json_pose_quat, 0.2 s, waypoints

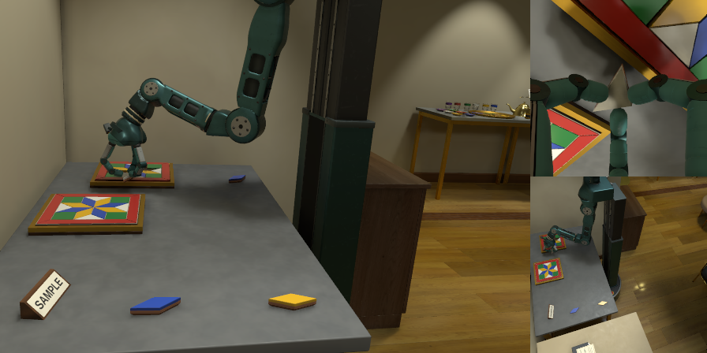R 415 -142 43, 0 1 -100, -99 -10 0, 22, tips 0 -20 137, 17 10 135, -16 9 134. Base. Camera 420 1167 419, -28 -92 -27, -96 27 7
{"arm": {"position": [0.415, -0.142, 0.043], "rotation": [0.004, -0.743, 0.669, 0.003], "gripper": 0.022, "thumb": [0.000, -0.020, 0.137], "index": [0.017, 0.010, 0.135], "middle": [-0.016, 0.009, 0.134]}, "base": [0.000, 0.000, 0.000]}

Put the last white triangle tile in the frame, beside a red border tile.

{"arm": {"position": [0.441, -0.244, 0.040], "rotation": [0.000, -0.706, 0.708, 0.001], "gripper": 0.008, "thumb": [0.000, -0.013, 0.132], "index": [0.012, 0.006, 0.131], "middle": [-0.011, 0.005, 0.131]}, "base": [0.000, 0.000, -0.001]}
